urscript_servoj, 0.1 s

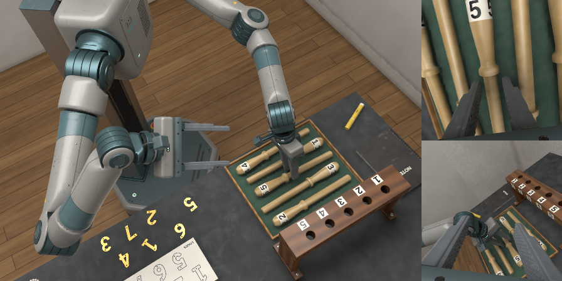R joints -4 69 50 135 -84 78 47, 467 -417 444, 75 41 -51, 11 -85 -52, 70. L joints 69 -14 -85 59 -120 73 -67, 638 -257 38, 20 -19 -96, -61 75 -27, 34. Torso joints 744. Camera 609 -878 1281, -18 48 -86, 98 18 -10
servoj([-0.0725, 1.2078, 0.8726, 2.3546, -1.4576, 1.3651, 0.8213]) # right
rq_move(116) # right
servoj([1.2047, -0.2397, -1.4886, 1.0278, -2.0989, 1.2816, -1.1722]) # left
rq_move(187) # left
set_torso([0.744])

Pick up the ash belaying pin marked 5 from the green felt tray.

servoj([1.1923, -0.2477, -1.4971, 1.0018, -2.1070, 1.2588, -1.1815]) # left
